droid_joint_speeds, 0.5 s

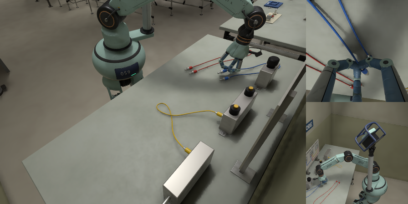R joints -45 51 65 -9 69 119, 414 413 889, -9 -15 -98, 34 -93 11, 0, tips 0 0 131, 8 6 131, -8 5 131. Torso joints 269. Camera 941 -205 1430, -66 26 -71, 42 90 -6

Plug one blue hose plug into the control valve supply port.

[0.00, -0.03, 0.01, -0.01, 0.02, -0.04, 1.00, 0.000, 0.000, 0.000, 0.000, 0.000, 0.000, 0.001, -0.002, 0.000, 0.000]
